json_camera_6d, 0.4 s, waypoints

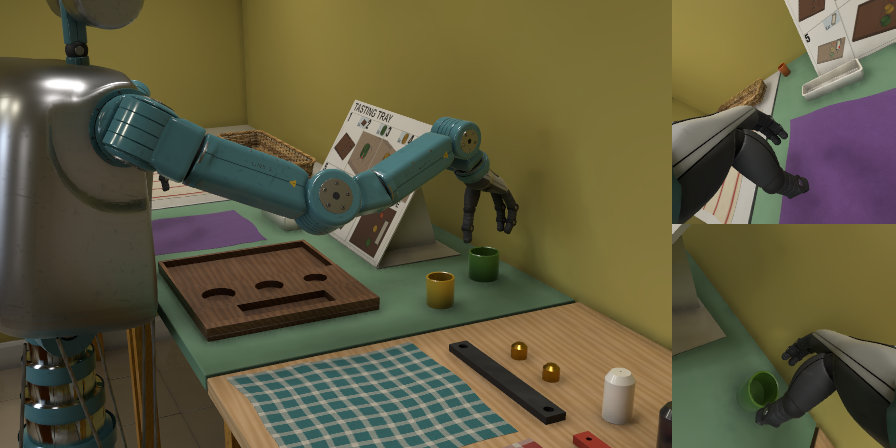R 283 13 1654, 2 96 30, 78 -20 59, 82, tips 15 -2 124, 21 95 125, 4 95 125. L -355 -97 1983, 2 95 30, -56 25 -79, 66, tips 15 -7 125, 21 -87 125, 4 -88 125. Base. Camera 1400, -2 -96 -30
{"right": {"position": [0.283, 0.013, 1.654], "rotation": [-0.623, -0.221, 0.750, 0.782, -0.197, 0.591], "gripper": 0.082, "thumb": [0.015, -0.002, 0.124], "index": [0.021, 0.095, 0.125], "middle": [0.004, 0.095, 0.125]}, "left": {"position": [-0.355, -0.097, 1.983], "rotation": [0.825, 0.155, -0.543, -0.564, 0.255, -0.785], "gripper": 0.066, "thumb": [0.015, -0.007, 0.125], "index": [0.021, -0.087, 0.125], "middle": [0.004, -0.088, 0.125]}, "base": [0.000, 0.000, 0.000]}

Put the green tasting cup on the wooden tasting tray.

{"right": {"position": [0.283, 0.051, 1.669], "rotation": [-0.623, -0.216, 0.752, 0.782, -0.203, 0.589], "gripper": 0.065, "thumb": [0.015, 0.007, 0.124], "index": [0.021, 0.084, 0.125], "middle": [0.004, 0.087, 0.125]}, "left": {"position": [-0.356, -0.115, 1.976], "rotation": [0.825, 0.155, -0.543, -0.564, 0.255, -0.785], "gripper": 0.066, "thumb": [0.015, -0.007, 0.124], "index": [0.021, -0.088, 0.126], "middle": [0.004, -0.088, 0.125]}, "base": [0.000, 0.000, 0.000]}
